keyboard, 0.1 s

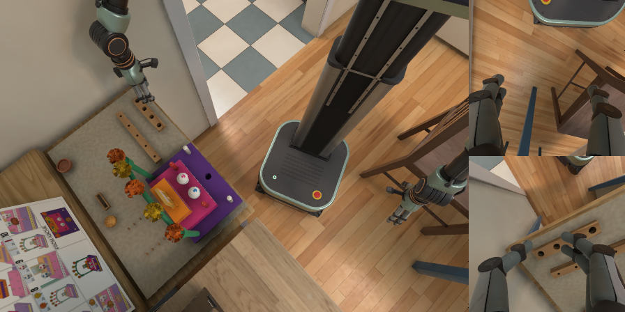R -347 723 470, 0 100 0, 29 0 -96, 44, tips 0 -31 146, 12 30 147, -12 30 147. L 540 967 114, 13 99 -2, 42 -4 91, 126, tips 0 75 145, 12 -74 147, -12 -74 147. Base. Camera 1592, -6 95 30, 100 7 0

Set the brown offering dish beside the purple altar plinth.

R> a6 f3 w9
